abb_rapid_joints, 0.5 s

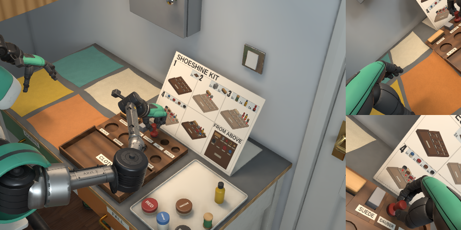R joints 82 21 -85 78 40 -64 63, 640 -16 67, 6 0 -100, 100 7 6, 14, tips 15 33 124, 24 62 125, 6 60 125, -10 43 56, -22 42 51. L joints 14 39 24 143 49 -112 20, 379 316 212, 0 0 -100, -100 0 0, 96, tips 15 12 123, 21 -106 124, 4 -106 125, -13 -107 122, -28 -104 102. Torso joints 239. Base. Camera -139 -981 1172, 51 57 -65, 74 -67 1
T_ROB_R: MoveAbsJ [82.1,20.6,-85.3,77.7,40.5,-63.9,62.8], vmax, fine, tool0;
T_ROB_R: g_MoveTo 13.5;
T_ROB_R: Set_thumb [14.9,32.7,124.4];
T_ROB_R: Set_index [23.7,62.1,125.3];
T_ROB_R: Set_middle [6.5,60.3,125.5];
T_ROB_R: Set_ring [-10.3,42.9,56.1];
T_ROB_R: Set_little [-22.1,42.4,50.8];
T_ROB_L: MoveAbsJ [13.7,39.2,23.8,142.5,49.4,-112.2,19.6], vmax, fine, tool0;
T_ROB_L: g_MoveTo 96.0;
T_ROB_L: Set_thumb [15.0,12.0,123.1];
T_ROB_L: Set_index [21.1,-105.7,124.2];
T_ROB_L: Set_middle [3.9,-106.2,125.3];
T_ROB_L: Set_ring [-12.6,-106.9,121.5];
T_ROB_L: Set_little [-28.1,-104.4,102.2];
Set_torso [239.0];
Set_base [0.0,0.0,0.0];

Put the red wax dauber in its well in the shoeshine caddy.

T_ROB_R: g_MoveTo 27.7;
T_ROB_R: Set_thumb [14.8,24.0,124.4];
T_ROB_R: Set_index [23.9,71.5,125.4];
T_ROB_R: Set_middle [6.5,70.2,125.6];
T_ROB_R: Set_ring [-10.4,43.0,57.6];
T_ROB_R: Set_little [-21.9,42.4,52.3];
